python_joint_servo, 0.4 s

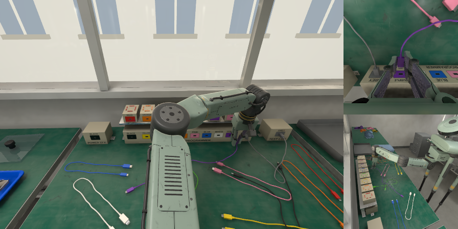R joints -24 105 97 75 -98 -84 -66, 855 -131 70, 15 5 -99, -28 96 1, 16. Torso joints 597. Base. Camera 243 22 568, 82 21 -54, 25 -97 0
arm.servo_j([-0.417, 1.825, 1.695, 1.305, -1.704, -1.463, -1.155])
arm.gripper.move(0.016)
torso.move(0.597)
base.move(0.000, 0.000, 0.000)

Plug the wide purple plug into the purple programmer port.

arm.servo_j([-0.400, 1.800, 1.701, 1.247, -1.685, -1.454, -1.114])
arm.gripper.move(0.000)
